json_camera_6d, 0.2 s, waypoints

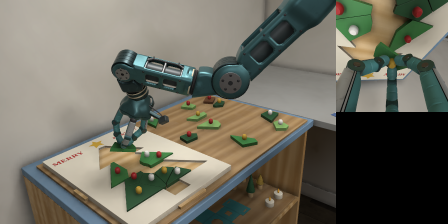R -127 86 1001, -33 87 36, -79 -5 -61, 10, tips 0 -14 152, 12 7 152, -11 7 152. Base. Camera 566, -6 -92 -39
{"arm": {"position": [-0.127, 0.086, 1.001], "rotation": [0.516, 0.488, -0.704, -0.790, -0.047, -0.611], "gripper": 0.010, "thumb": [0.000, -0.014, 0.152], "index": [0.012, 0.007, 0.152], "middle": [-0.011, 0.007, 0.152]}, "base": [0.000, 0.000, 0.000]}

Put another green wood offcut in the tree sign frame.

{"arm": {"position": [-0.106, 0.108, 0.986], "rotation": [0.741, 0.294, -0.604, -0.665, 0.187, -0.723], "gripper": 0.000, "thumb": [0.000, -0.002, 0.146], "index": [-0.003, -0.002, 0.143], "middle": [0.003, -0.002, 0.143]}, "base": [0.000, 0.000, 0.000]}
